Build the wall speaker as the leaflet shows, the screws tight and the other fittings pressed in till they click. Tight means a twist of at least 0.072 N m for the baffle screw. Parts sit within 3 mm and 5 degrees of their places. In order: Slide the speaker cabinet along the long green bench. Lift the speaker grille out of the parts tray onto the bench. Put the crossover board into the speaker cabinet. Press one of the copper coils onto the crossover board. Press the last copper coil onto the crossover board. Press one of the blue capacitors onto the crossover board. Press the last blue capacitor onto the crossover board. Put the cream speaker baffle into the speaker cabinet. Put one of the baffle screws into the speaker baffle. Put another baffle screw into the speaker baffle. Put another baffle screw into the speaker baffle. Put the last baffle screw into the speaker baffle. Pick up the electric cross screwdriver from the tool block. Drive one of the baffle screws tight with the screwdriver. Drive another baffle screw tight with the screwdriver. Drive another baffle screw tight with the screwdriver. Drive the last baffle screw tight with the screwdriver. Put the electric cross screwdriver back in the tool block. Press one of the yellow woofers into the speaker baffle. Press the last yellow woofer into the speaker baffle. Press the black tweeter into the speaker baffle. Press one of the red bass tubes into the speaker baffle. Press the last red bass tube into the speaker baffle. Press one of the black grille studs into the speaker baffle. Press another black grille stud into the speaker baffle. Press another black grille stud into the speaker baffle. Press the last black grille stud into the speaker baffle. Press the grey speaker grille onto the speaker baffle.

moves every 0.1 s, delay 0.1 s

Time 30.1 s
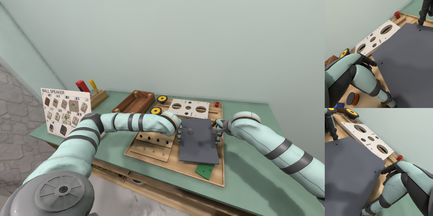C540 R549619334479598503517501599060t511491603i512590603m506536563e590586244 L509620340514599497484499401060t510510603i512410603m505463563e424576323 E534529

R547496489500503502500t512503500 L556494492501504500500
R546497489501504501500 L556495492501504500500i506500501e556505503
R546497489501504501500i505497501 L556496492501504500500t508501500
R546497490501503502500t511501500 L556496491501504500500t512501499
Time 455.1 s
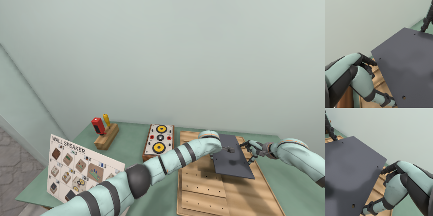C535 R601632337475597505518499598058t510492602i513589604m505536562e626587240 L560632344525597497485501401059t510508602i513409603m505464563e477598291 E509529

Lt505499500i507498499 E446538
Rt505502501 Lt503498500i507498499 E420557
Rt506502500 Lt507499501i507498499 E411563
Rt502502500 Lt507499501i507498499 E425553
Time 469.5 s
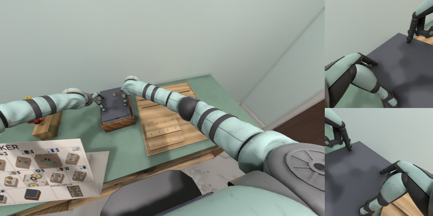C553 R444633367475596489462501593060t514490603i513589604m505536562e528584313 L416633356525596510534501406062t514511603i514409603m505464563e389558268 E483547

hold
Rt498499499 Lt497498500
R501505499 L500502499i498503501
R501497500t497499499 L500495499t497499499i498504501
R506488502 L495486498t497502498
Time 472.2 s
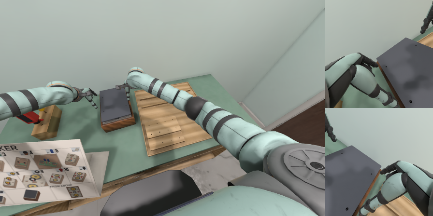C553 R451623368475596490463500593061t513490603i513589604m505536562e536586314 L411623353525596510534501406059t512510603i513415605m505464563e385551262 E483547

hold
R509491501 L497488497500500501500
R519486504501500502500 L491477494501499502500
R533490508501500504500 L482471490503498504500
R544497512501500504500 L474467487504497506500
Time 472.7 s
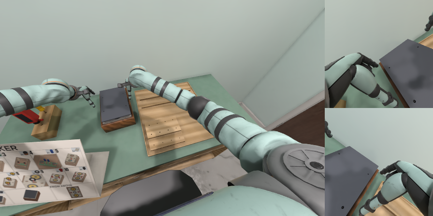C553 R454620369473596491463499593061t513490603i513589604m505536562e540586314 L409618352523597511535502406059t512510603i513415605m505464563e383548260 E483547

R549502515501500505500 L468467486504497507500e488480479
R550505515501500505500 L465469485504496507500
R550506515502500505500 L464470485505496508500
R549507515502500505500 L463470485505496508500
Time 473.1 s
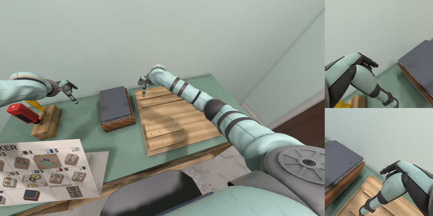C553 R474621376467594492463495593061t513490603i513589604m505536562e558590314 L394604346513598518539512409059t512510603i513415605m505464563e377539249 E483547

R548509514501500505500 L463471484504496508500
R544511513501500505500 L464470484504496508500
R533515509501501503500 L463470484505496508500
R521516505501501502500 L463471485505496508500
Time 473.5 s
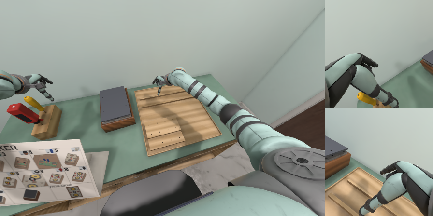C553 R495625383460591494464490593061t513490603i513589604m505536562e573593311 L377591340499597525542523412059t512510603i513415605m505464563e373534237 E483547

R510510502 L463473485505496508500e497491479
L464476485505496507500e498492482
L471488488503497506500
L480499491502498505500
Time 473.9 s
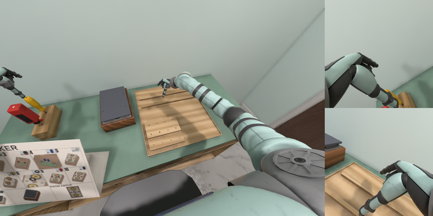C553 R500630385458591495465488593061t513490603i513589604m505536562e575594309 L360580333487594532544535417059t512510603i513415605m505464563e371531227 E483547

L490502495
hold
hold
hold
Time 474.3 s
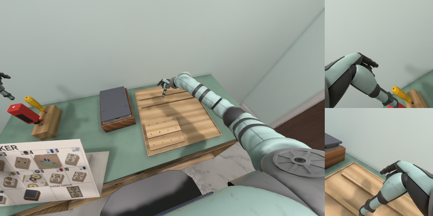C553 R500630385458591495465488593061t513490603i513589604m505536562e575594309 L354580331482592533544538419059t512510603i513415605m505464563e371531225 E483547

hold
hold
R500499499 L501498500
R500499500
hold
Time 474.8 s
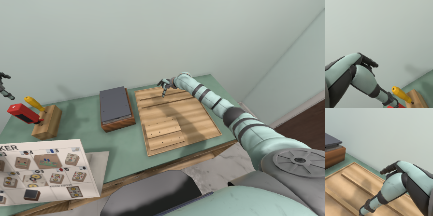C553 R500630385458591495465488593061t513490603i513589604m505536562e575594309 L354580332482592533544538419059t512510603i513415605m505464563e371531225 E483547

hold
hold
B500504500
B500514500
B499528501
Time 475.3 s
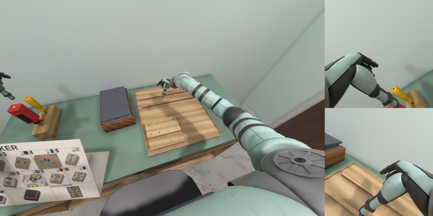C553 R500631385458591495465488593061t513490603i513589604m505536562e574594309 L354580331482592533544538419059t512510603i513415605m505464563e370531225 E483547

R495497497 B499542502
L491502496501500499500 B498551502
B498556501
L500499498 B498556501
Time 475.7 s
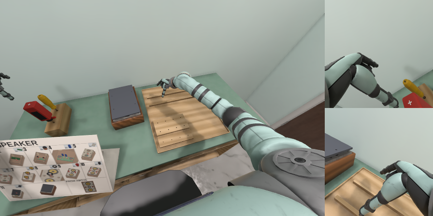C553 R499631385458591495465488593061t513490603i513589604m505536562e573594308 L353580331482592534544538419059t512510603i513415605m505464563e369531224 E483547

B499552502
B499543502
B499531501
B499517500
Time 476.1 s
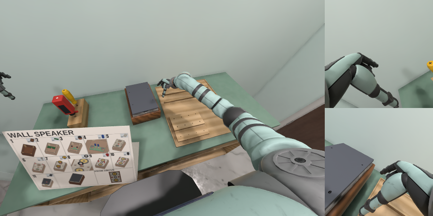C553 R501630385458591496465488593061t513490603i513589604m505536562e577594310 L355581332482592534544538419059t512510603i513415605m505464563e372531226 E483547

hold
hold
hold
hold
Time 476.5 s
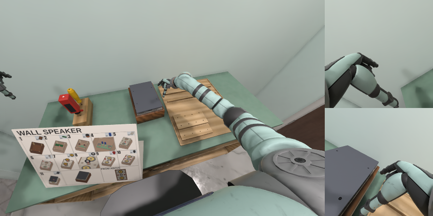C553 R501630385458591495465488593061t513490603i513589604m505536562e576594309 L355580332482592534544538419059t512510603i513415605m505464563e371531225 E483547

hold
hold
hold
hold
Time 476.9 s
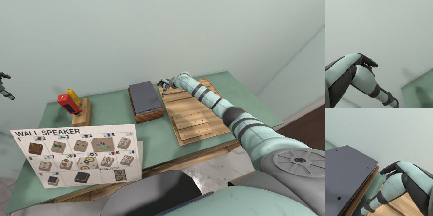C553 R500630385458591495465488593061t513490603i513589604m505536562e575594309 L354581332482592534544538419059t512510603i513415605m505464563e371531225 E483547

hold
R501510500
R499522500
R498528501
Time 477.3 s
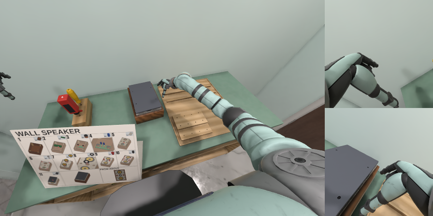C553 R500633385458591495465488593061t513490603i513589604m505536562e574595309 L354580332482592534544538419059t512510603i513415605m505464563e370531225 E483547

R498529501
R496524499
R493518497501501500500
R490509496
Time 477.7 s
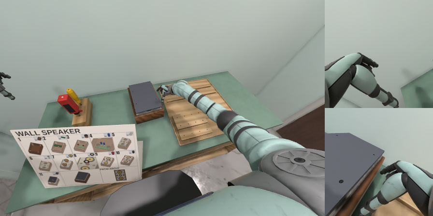C553 R498645386458591495465488593061t513490603i513589604m505536562e569598307 L354580332482592534544538419059t512510603i513415605m505464563e371531225 E483547

R488502496
R483498495500502500500
R476498494500503500500
R470499492500502501500t508501501i506500501
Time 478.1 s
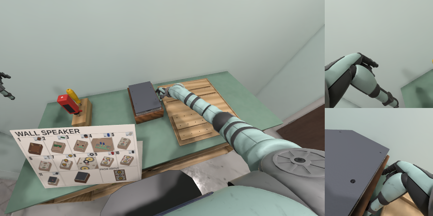C553 R494648385458591497467488594062t506488602i508589603m505536562e565600307 L354580332482592534544539419059t512510603i513415605m505464563e370531225 E483547

R465499491500501501500t512502502
R463499490500501501500t517502502i507499501
R463499489501502501500t522502503i508499501
R464499489501503501500t525502503i509499501
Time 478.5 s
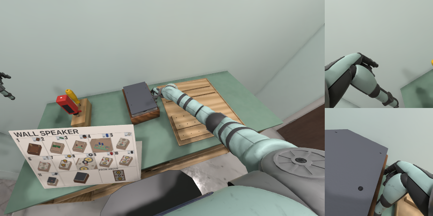C553 R483648383458591498470488595062t497489600i509589603m505536562e556601306 L353580332482592534544538419059t512510603i513415605m505464563e369531225 E483547

R466499490500503501500t528503504
R467499491500504502500t531504504i507500501
R466499491501504502500t533506504
R465498491501504502500t535507503
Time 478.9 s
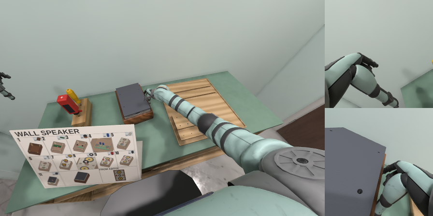C553 R473648381459591499473489596063t498487600i514588604m505536562e548601306 L353580332482592534544538419059t512510603i513415605m505464563e369531225 E483547

R465498492500505501500t532509504
R467498492500505501500t532510503
R470497493500505502500t531513503i502501499
R479497495t531514503
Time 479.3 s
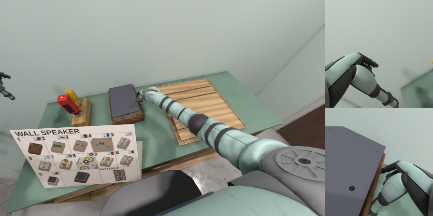C553 R462649378459591501476488596065t507484601i517588604m505536562e539601304 L354580332482592534544538419059t512510603i513415605m505464563e370531225 E483547

Rt531515503i501501499
Rt528516502i499501499
Rt527516502i496500500
Rt523515502i495498501
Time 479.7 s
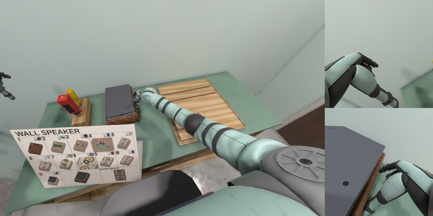C553 R459649377459591501477488596064t513486602i518589603m505536562e536600304 L354580332482592534544538419059t512510603i513415605m505464563e370531225 E483547

R500494500t504509502i496487502 L499498498
R509491502t498506502i498489502 L499496496
R519489501501502500500t495504500i499492500 L501495495
R527487496502499499500t495504500i500495500 L503494496
